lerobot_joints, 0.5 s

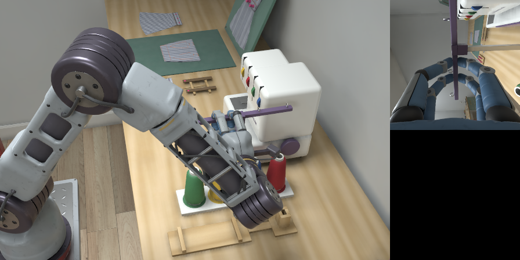R joints 23 29 111 72 104 38, 787 46 281, 2 100 -2, 0 -2 -100, 3, tips 18 -9 145, 18 10 146, -18 10 145, -18 -8 145. Torso joints 312. Camera 560 -707 944, 16 73 -66, 98 -21 -1
{"j1.pos": 23.5, "j2.pos": 28.6, "j3.pos": 110.7, "j4.pos": 72.0, "j5.pos": 103.6, "j6.pos": 38.4, "grip.pos": 2, "thumb_x.pos": 18.4, "thumb_y.pos": -8.6, "thumb_z.pos": 145.2, "index_x.pos": 18.4, "index_y.pos": 9.9, "index_z.pos": 145.7, "middle_x.pos": -18.4, "middle_y.pos": 10.3, "middle_z.pos": 145.1, "ring_x.pos": -18.4, "ring_y.pos": -8.3, "ring_z.pos": 145.3, "t1.pos": 311.6}

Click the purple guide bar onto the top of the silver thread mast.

{"j1.pos": 23.5, "j2.pos": 29.0, "j3.pos": 110.8, "j4.pos": 71.9, "j5.pos": 103.5, "j6.pos": 37.8, "grip.pos": 0, "thumb_x.pos": 18.4, "thumb_y.pos": 25.3, "thumb_z.pos": 121.2, "index_x.pos": 18.4, "index_y.pos": -38.3, "index_z.pos": 104.7, "middle_x.pos": -18.4, "middle_y.pos": -36.7, "middle_z.pos": 105.1, "ring_x.pos": -18.4, "ring_y.pos": 37.7, "ring_z.pos": 105.3, "t1.pos": 311.5}
